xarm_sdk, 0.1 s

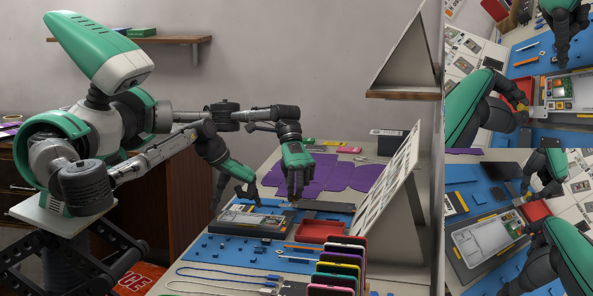R 500 -61 83, -8 3 -100, 86 51 -5, 71, tips 15 -12 123, 16 105 124, 7 43 74, -10 40 66, -21 39 59. L 619 42 83, 3 -5 -100, -47 88 -6, 5, tips 15 -36 124, 24 -55 126, 6 -56 125, -10 -43 56, -22 -41 51. Base. Camera 907 -1483 614, -29 92 -25, 96 29 -2
right.set_servo_cartesian([500.2, -61.0, 82.5, -177.0, -3.6, 120.3])
right.set_gripper_position(627)
right.move_thumb(15.4, -11.7, 123.2)
right.move_index(15.6, 104.9, 124.0)
right.move_middle(6.6, 43.2, 73.9)
right.move_ring(-9.7, 39.9, 66.2)
right.move_little(-21.2, 39.4, 59.2)
left.set_servo_cartesian([619.2, 41.6, 83.0, -176.8, 0.5, -152.1])
left.set_gripper_position(41)
left.move_thumb(15.4, -36.1, 124.5)
left.move_index(24.4, -55.3, 126.0)
left.move_middle(6.4, -56.1, 125.0)
left.move_ring(-9.9, -43.3, 55.9)
left.move_little(-22.0, -41.4, 50.7)
base.move(0.0, 0.0, 0.0)

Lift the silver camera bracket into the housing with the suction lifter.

right.set_servo_cartesian([491.3, -65.0, 76.1, -176.3, -4.1, 120.3])
right.move_thumb(15.0, -11.8, 123.2)
right.move_index(15.6, 106.1, 123.9)
right.move_middle(6.6, 43.2, 74.0)
right.move_ring(-9.7, 39.9, 66.3)
right.move_little(-21.0, 39.4, 59.2)
left.set_servo_cartesian([591.3, 25.5, 73.5, -176.8, 0.1, -152.2])
left.set_gripper_position(0)
left.move_thumb(16.1, -48.2, 120.5)
left.move_index(22.5, -48.8, 123.5)
left.move_middle(6.2, -50.7, 122.8)
left.move_ring(-10.0, -43.4, 55.8)
left.move_little(-21.7, -41.4, 50.7)
base.move(-0.1, 0.0, 0.0)
